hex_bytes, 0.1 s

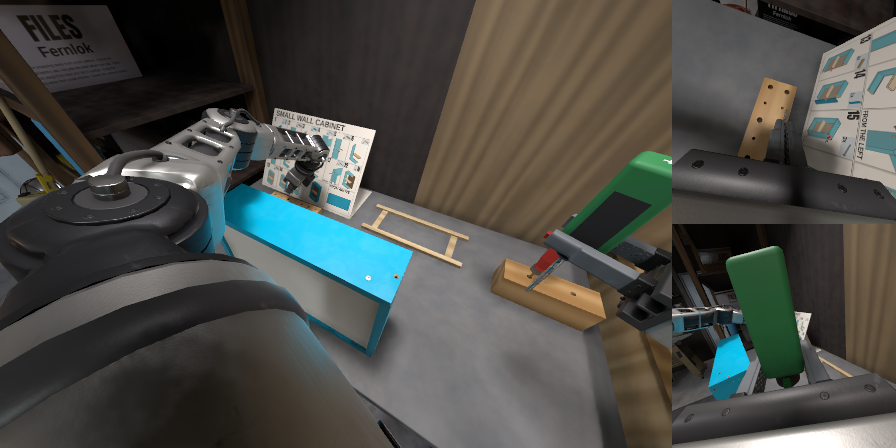R 288 200 190, -54 0 84, 84 -1 54, 42. L -163 464 656, -51 83 23, 42 1 91, 2. Base. Head 50 44. Camera 542, 0 70 72, 100 0 0

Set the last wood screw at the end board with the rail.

800800800800800800B6179C7CD6F0857798897FFA800800800800800
